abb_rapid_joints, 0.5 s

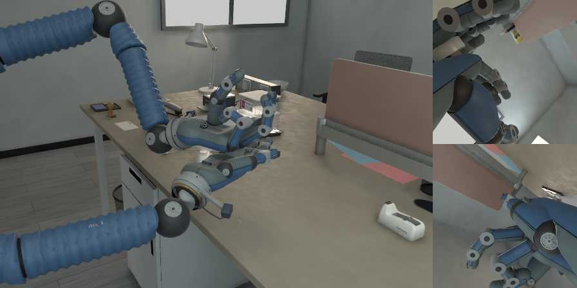R joints 55 -15 139 42 148 38 -114, 837 334 351, 18 48 86, 26 82 -51, 43, tips 92 165 119, 46 229 155, 8 240 164, -31 229 157. L joints 115 39 27 101 -49 75 160, 849 329 409, 46 -17 87, -83 25 49, 64, tips 27 -30 198, 42 -120 200, 11 -119 199, -18 -65 107. Torso joints 179. Camera 968 -557 625, -21 91 -37, 97 23 2
T_ROB_R: MoveAbsJ [54.7,-14.9,139.4,42.1,148.2,37.9,-114.4], vmax, fine, tool0;
T_ROB_R: g_MoveTo 43.2;
T_ROB_R: Set_thumb [92.1,165.4,118.5];
T_ROB_R: Set_index [46.4,228.6,154.5];
T_ROB_R: Set_middle [7.8,240.4,164.0];
T_ROB_R: Set_ring [-30.9,229.4,156.8];
T_ROB_L: MoveAbsJ [114.7,38.9,27.2,101.2,-49.5,75.4,160.2], vmax, fine, tool0;
T_ROB_L: g_MoveTo 64.0;
T_ROB_L: Set_thumb [27.3,-29.5,197.8];
T_ROB_L: Set_index [41.8,-119.6,199.6];
T_ROB_L: Set_middle [10.9,-119.4,199.3];
T_ROB_L: Set_ring [-18.4,-64.5,106.8];
Set_torso [179.0];

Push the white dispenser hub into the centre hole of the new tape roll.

T_ROB_R: MoveAbsJ [55.2,-14.9,139.0,44.2,148.5,35.4,-111.9], vmax, fine, tool0;
T_ROB_R: g_MoveTo 44.1;
T_ROB_R: Set_thumb [91.9,165.2,118.9];
T_ROB_R: Set_middle [7.7,242.6,163.8];
T_ROB_R: Set_ring [-29.9,228.4,158.8];
T_ROB_L: MoveAbsJ [110.2,38.1,27.8,98.6,-51.8,79.1,161.5], vmax, fine, tool0;
T_ROB_L: g_MoveTo 63.6;
T_ROB_L: Set_thumb [26.3,-29.5,197.7];
T_ROB_L: Set_index [41.8,-119.7,199.6];
T_ROB_L: Set_middle [10.8,-119.7,199.1];
T_ROB_L: Set_ring [-18.4,-64.4,106.7];
